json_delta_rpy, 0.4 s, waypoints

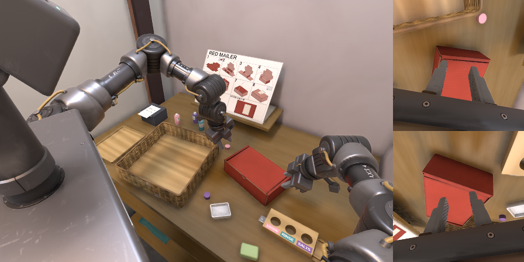R 649 -30 127, 6 47 -88, -83 -46 -30, 36. L 581 227 160, 35 4 -94, 94 5 35, 36. Base. Camera 132 -267 751, 42 66 -62, 82 -57 -5

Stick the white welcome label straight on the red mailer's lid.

{"right": {"position": {"x": 12.8, "y": 16.0, "z": 7.6}, "rotation": {"roll": -8.6, "pitch": -20.1, "yaw": 31.7}}, "left": {"position": {"x": -26.7, "y": 124.7, "z": 18.6}, "rotation": {"roll": 0.9, "pitch": -11.5, "yaw": 1.7}}, "base": {"forward": 0.2, "left": 0.0, "turn_left": 0.0}}
